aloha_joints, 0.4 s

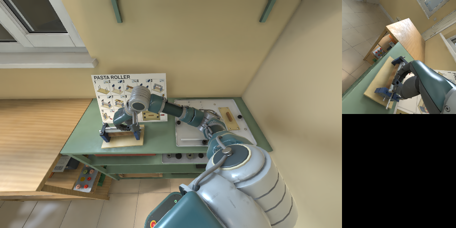R joints 36 40 -35 121 54 -82 -6, 489 -81 141, 12 -10 -99, 56 83 -2, 13, tips 15 33 124, 24 62 125, 7 61 125, -10 43 56, -22 42 51. Torso joints 721. Base. Head -39 50. Camera 113 -52 618, 50 -40 -77, -63 -78 0
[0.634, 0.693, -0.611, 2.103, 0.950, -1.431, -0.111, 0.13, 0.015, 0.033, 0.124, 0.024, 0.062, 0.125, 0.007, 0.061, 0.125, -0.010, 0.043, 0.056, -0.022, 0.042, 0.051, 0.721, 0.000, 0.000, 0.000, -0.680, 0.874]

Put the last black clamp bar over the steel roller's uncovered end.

[0.605, 0.730, -0.594, 2.134, 0.957, -1.407, -0.131, 0.00, 0.017, 0.051, 0.117, 0.023, 0.055, 0.123, 0.006, 0.050, 0.120, -0.011, 0.042, 0.056, -0.022, 0.042, 0.051, 0.721, 0.000, 0.000, 0.000, -0.679, 0.874]
